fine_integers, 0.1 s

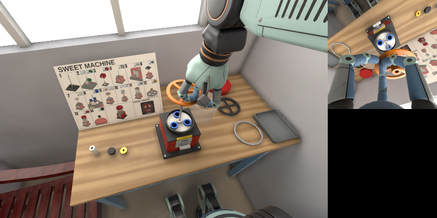R 310 24 303, 12 5 -99, 86 49 13, 4, tips 0 -17 133, 5 4 133, -6 4 132. Base. Camera 63 189 619, 59 -17 -79, -28 -96 0
30988,2404,30301,15403,26407,1595,438,0,-1672,13286,532,413,13277,-571,424,13238,0,0,0

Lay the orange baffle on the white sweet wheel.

31063,2351,29798,15069,26660,1192,0,0,-579,12579,-670,-387,12087,707,-374,12148,-19,21,0
